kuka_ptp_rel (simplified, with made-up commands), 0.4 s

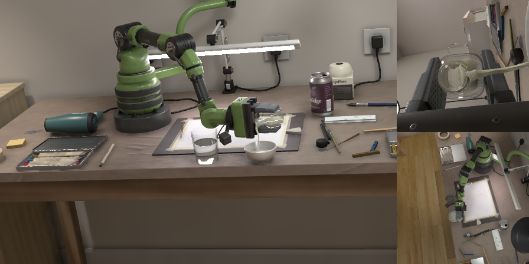R joints -4 86 73 128 85 77, 510 114 96, 87 50 2, 0 3 -100, 41. Camera 1765 -856 648, -81 48 -34, 54 83 -12

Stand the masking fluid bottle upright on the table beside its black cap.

PTP_REL {A1 -0.37, A2 -2.79, A3 2.64, A4 2.59, A5 -8.84, A6 -3.90}
GRIP(33.4)
